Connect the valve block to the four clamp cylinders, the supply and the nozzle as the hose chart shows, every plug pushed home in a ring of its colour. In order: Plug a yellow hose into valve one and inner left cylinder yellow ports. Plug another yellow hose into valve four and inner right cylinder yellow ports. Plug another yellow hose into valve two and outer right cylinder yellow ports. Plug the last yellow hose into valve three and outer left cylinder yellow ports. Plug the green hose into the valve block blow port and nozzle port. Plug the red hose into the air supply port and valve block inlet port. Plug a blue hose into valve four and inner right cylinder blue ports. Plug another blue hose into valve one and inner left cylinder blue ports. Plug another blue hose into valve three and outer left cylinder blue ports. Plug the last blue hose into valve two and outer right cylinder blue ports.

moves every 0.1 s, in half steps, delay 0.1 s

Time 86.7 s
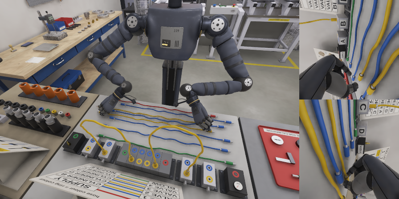C544 R413667394424564512480495402002t514535624i516559625m507545564r490542557l478542551e399612465 L565658359574564479523505597011t518473625i515436625m507456574r490460566l479461560e615625405

L500492500
hold
hold
hold
L501520498500506500500
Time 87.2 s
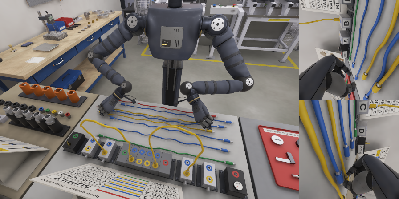C544 R413667393424564512480495402002t514535624i516559625m507545564r490542557l478542551e399612465 L565656359574564479523505597010t515471625i515436625m507456574r490460566l479461560e615625405

L502540497500510500500
Rt502508498 L502546497500508500500
Rt502507498m500500499 L501540498500506500500
L501530498
L500520500
